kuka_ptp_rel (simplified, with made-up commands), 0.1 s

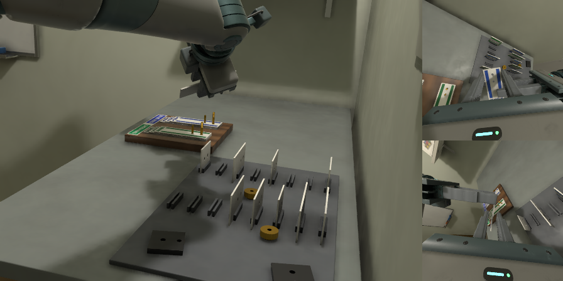R joints 83 74 -92 106 -39 47 -2, 573 -283 175, 20 84 -51, 24 -55 -80, 22. L joints 95 1 -94 86 -99 52 -98, 623 -266 190, 24 -55 -80, -21 -84 51, 50. Torso joints 783. Base. Camera 292 -1109 338, 33 89 -30, 94 -33 6

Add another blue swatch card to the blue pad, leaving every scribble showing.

R: PTP_REL {A1 0.17, A2 0.44, A3 0.21, A4 -0.19, A5 0.25, A6 0.72, A7 -0.18}
L: PTP_REL {A1 0.00, A2 0.24, A3 -0.06, A4 -0.37, A5 1.09, A6 0.61, A7 -1.65}
L: GRIP(43.6)
